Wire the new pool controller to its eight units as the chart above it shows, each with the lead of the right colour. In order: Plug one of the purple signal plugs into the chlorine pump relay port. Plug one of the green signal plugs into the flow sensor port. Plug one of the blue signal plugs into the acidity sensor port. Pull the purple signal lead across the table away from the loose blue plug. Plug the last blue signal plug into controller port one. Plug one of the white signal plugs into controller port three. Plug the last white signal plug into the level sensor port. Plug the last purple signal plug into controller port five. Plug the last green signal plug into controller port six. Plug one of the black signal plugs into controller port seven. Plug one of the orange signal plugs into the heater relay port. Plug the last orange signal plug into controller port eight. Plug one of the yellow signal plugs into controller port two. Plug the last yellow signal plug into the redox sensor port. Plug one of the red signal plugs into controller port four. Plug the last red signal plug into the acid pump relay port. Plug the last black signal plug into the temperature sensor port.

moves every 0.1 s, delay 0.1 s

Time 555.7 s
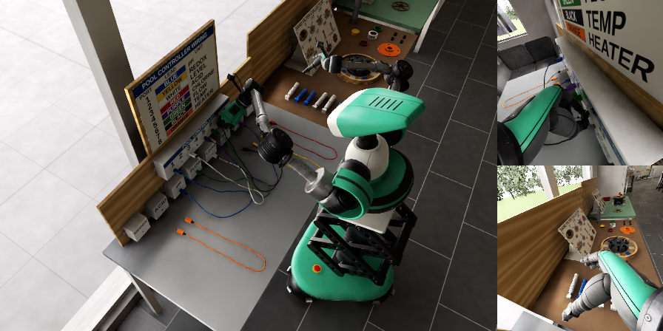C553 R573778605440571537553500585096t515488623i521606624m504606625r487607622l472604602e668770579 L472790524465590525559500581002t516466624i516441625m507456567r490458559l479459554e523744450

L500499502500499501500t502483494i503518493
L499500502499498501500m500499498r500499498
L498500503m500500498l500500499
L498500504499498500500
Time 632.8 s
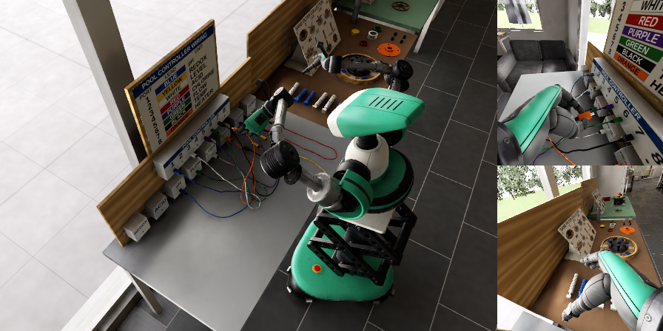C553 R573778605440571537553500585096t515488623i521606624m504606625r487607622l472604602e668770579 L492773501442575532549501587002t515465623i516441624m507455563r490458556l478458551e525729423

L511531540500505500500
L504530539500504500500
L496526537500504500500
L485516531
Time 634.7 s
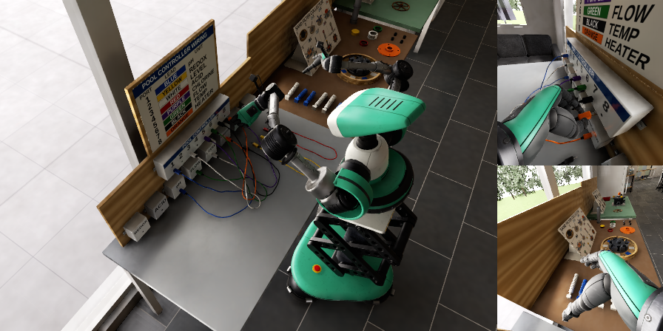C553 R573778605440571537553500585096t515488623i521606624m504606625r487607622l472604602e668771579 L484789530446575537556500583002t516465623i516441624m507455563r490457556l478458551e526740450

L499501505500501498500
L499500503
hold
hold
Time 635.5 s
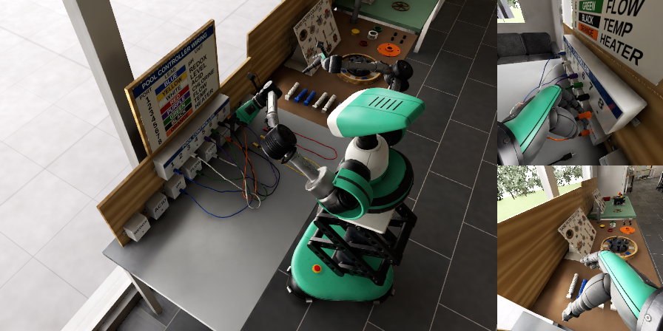C553 R573778605440571537553500585096t515488623i521606624m504606625r487607622l472604602e668771579 L483790532449577537557498582002t516464623i516441624m507455563r490457556l478458551e526741452

hold
L499499500
L497499501500500499500
L496500502
L496500503
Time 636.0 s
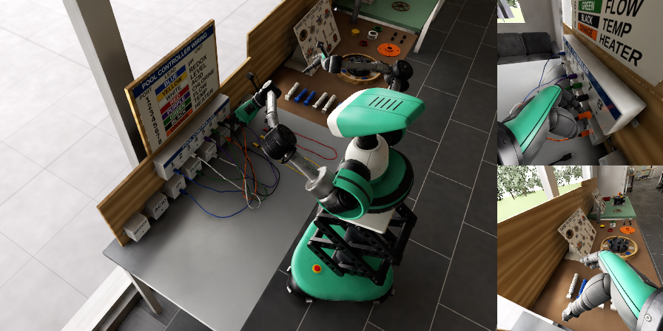C553 R573778605440571537553500585096t515488623i521606624m504606625r487607622l472604602e668771579 L482790532449578537557498582002t516464623i516441624m507455563r490457556l478458551e526741452

L497500503
L497499503
L496499503
L496500503500499501500
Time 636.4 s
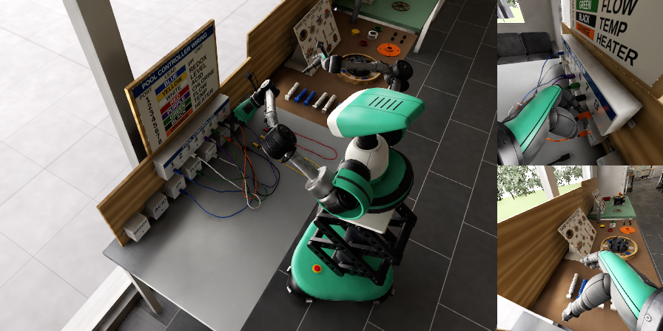C553 R573777605440571537553500585096t515488623i521606624m504606625r487607622l472604602e668771579 L481790533449578537557498582002t515464623i516440624m507455563r490457556l478458551e526742453

hold
L498501502
hold
hold
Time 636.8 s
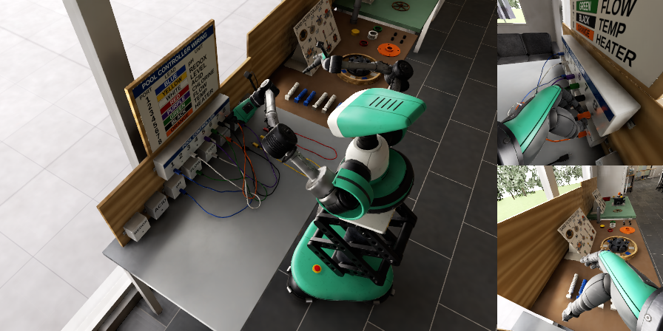C553 R574777605440571537553500585096t515488623i521606624m504606625r487607622l472604602e668771579 L480790534448578536556499583002t515464623i516440624m507455563r490457556l478458551e527743454

L497500502500496500500
L497501504499493500500
L497501504499494500500
L497502503t504489497i502512496
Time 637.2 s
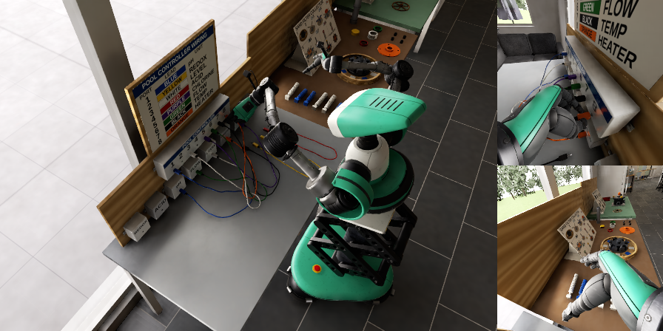C553 R574777605440571537553500585096t515488623i521606624m504606625r487607622l472604602e668771579 L480790534446578532551499586002t514464623i516440624m507455563r490457556l478458551e528744457

hold
hold
hold
L497501502
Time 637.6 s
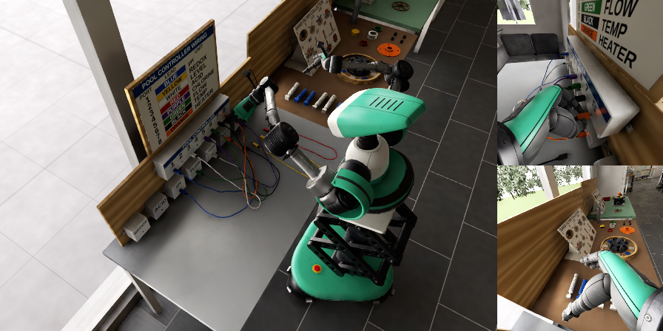C553 R574777605440571537553500585096t515488623i521606624m504606625r487607622l472604602e668771579 L480790534446578532550499587002t514464623i516440624m507455563r490457556l478458551e529745458

Lt505485495i503516494
L496501503500499500500t506474488i505526487m500500501l501500501
L496502504t507468484i507532483
L495502505500498501500t507468484
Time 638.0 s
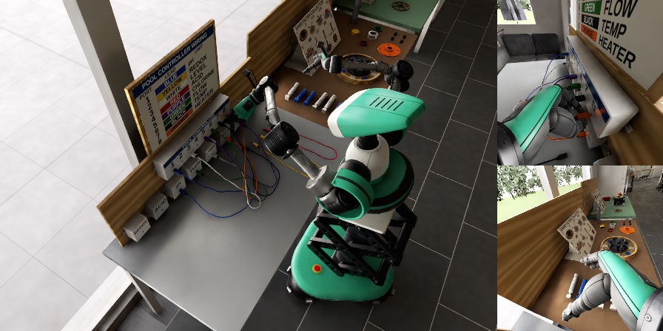C553 R574777605440571537553500585096t515488623i521606624m504606625r487607622l472604602e668771579 L480790535446578531549499587000t514463623i516441624m507455563r490457556l478458551e529745459

L495502507500498501500i507533482l500500499
L495503508500498500500m500500499e501511508
L494503507i507533483e498512508
Lt506468484e497509504
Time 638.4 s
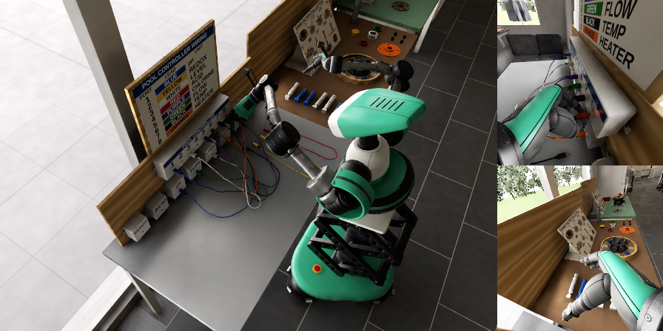C553 R574777605440570537553500585096t515488623i521606624m504606625r487607622l472604602e668771579 L480789535445578529546500589000t514462623i516440624m507455563r490457556l478458551e530747461

L493504505
L493504505501500501500
hold
hold
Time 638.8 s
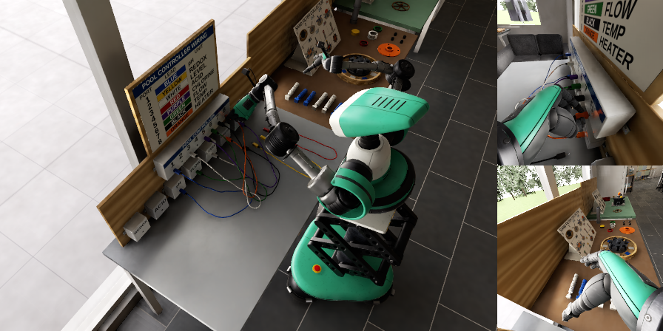C553 R574777605440570537553500585096t515488623i521606624m504606625r487607622l472604602e669769579 L479789535444578528545500589000t511461622i515439625m507455562r490457556l478458551e529749462

hold
L495503501501505499500
L496502497501509499500
L497502497
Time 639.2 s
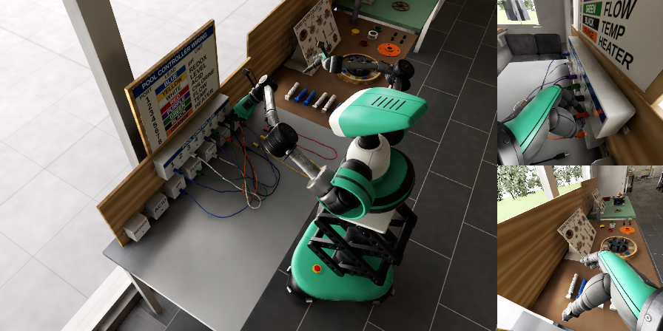C553 R574777605440570537553500585096t515488623i521606624m504606625r487607622l472604602e668770579 L479789535444578530547500588000t511461622i515439625m507455562r490457556l478458551e528748461

L499502499
hold
hold
hold
Lt506475488i505527487r500500499
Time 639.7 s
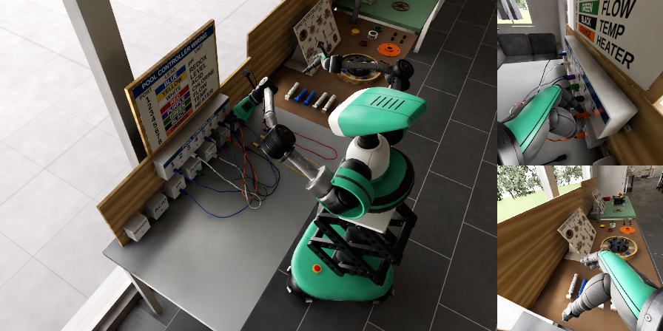C553 R574777605440571537553500585096t515488623i521606624m504606625r487607622l472604602e668770579 L479789534446578533551499586000t511461622i516439625m507455562r490457556l478458551e526747457

Lt505483493i503520492m500499500
Lt504489496i502514495
Lt504492498i502511497
Lt504494499i501508498
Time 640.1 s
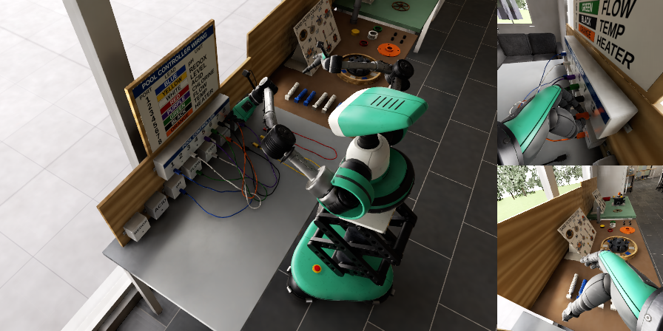C553 R573777605440571537553500585096t515488623i521606624m504606625r487607622l472604602e668770579 L479790534446578533551499586000t511462623i516439625m507455562r490457556l478458550e526747457

Lt504495499i501506498
Lt504492497i501508497m500501501r500500501l501500501
L500501501t505480492i504519492m500501503r500501502l501500502
L500500502500499500500t506469484i506531485m500501502
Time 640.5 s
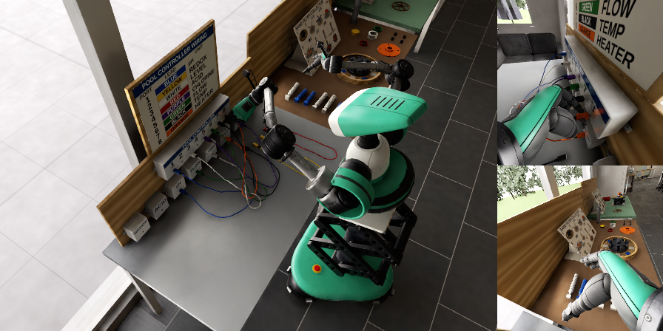C553 R573777605440571537553500585096t515488623i521606624m504606625r487607622l472604602e668770579 L479790534447578533552499586001t512463623i516439625m507455563r490457556l478458551e526747457

L500500503t506467483i506533483
L499500503500499500500m500499499r500499499l500500499
L498501504500498500500i506534482
L497501506500498500500
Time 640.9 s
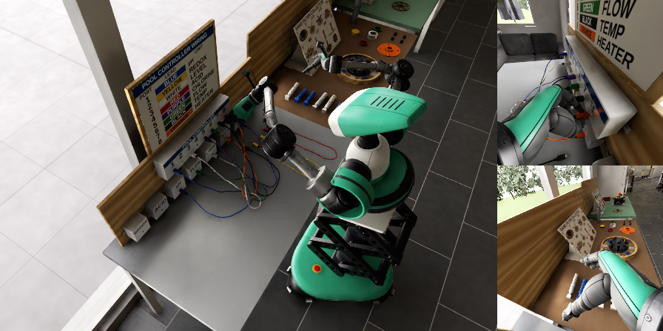C553 R573777605440571537553500585096t515488623i521606624m504606625r487607622l472604602e668770579 L479789535446578532550499587000t511461622i516439625m507455564r490457557l478458552e527747458

L497502508500498500500m500500499r500500499e504508510
L496502509500498500500e503511510
L495502509e501511509
L495502508500499501500e500509506
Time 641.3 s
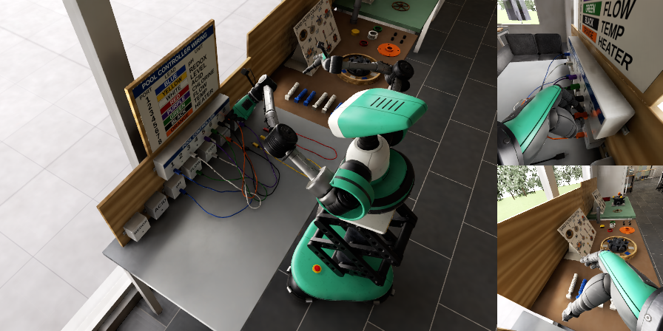C553 R574777604440571537553500585096t515488623i521606624m504606625r487607622l472604602e668770579 L479789535445578529546499589000t509459621i516438625m507455563r490457556l478459551e528750461

L495503506t511472485e500508504
L496504505e499506502
L496504506e498507501
L497505507e499507503
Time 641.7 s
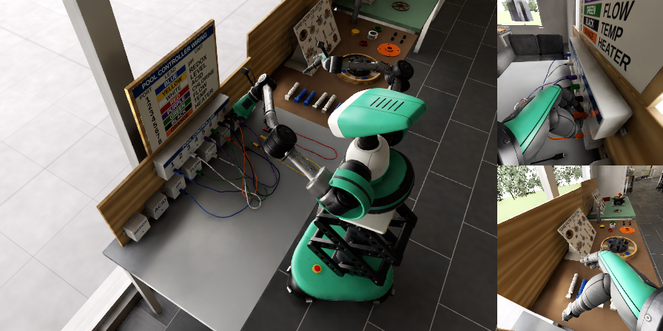C553 R574777605440570537553500585096t515488623i521606624m504606625r487607622l472604602e668770579 L478789536444578528544500590000t508459621i516438625m507455563r490457556l478459551e528752462

L497504507e499507502
Le499506502
L496504506
hold
